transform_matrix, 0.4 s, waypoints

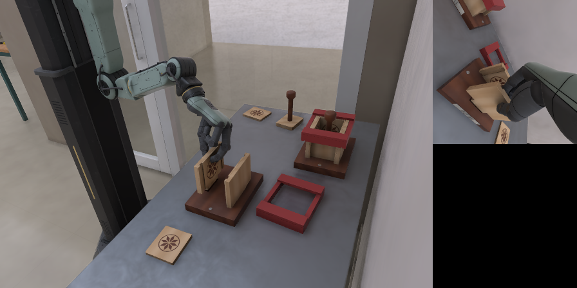R 503 -144 125, 0 -49 -87, 100 -2 2, 8, tips 20 41 148, 30 68 150, 8 69 149, -14 52 67. Base. Camera 878 -772 635, -41 73 -54, 89 44 -9
matrix: 0.031 1.000 0.004 0.503 0.871 -0.025 -0.490 -0.144 -0.490 0.019 -0.872 0.125; gripper: 0.008; thumb: 0.020 0.041 0.148; index: 0.030 0.068 0.150; middle: 0.008 0.069 0.149; ring: -0.014 0.052 0.067
base: 0.000 0.000 0.000

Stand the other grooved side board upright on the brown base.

matrix: 0.033 0.999 0.013 0.501 0.878 -0.022 -0.479 -0.146 -0.478 0.027 -0.878 0.107; gripper: 0.000; thumb: 0.025 0.071 0.135; index: 0.027 0.051 0.143; middle: 0.007 0.055 0.143
